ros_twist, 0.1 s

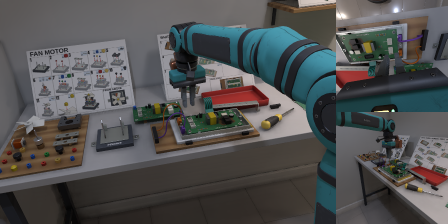R 615 275 127, 0 0 -100, -34 94 0, 16. Camera -210 266 566, 86 9 -50, 5 -100 -8

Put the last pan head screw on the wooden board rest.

twist: {linear: {x: -0.096, y: -0.004, z: -0.069}, angular: {x: 0.00, y: -0.02, z: 0.63}}
gripper: {position: 0.016}
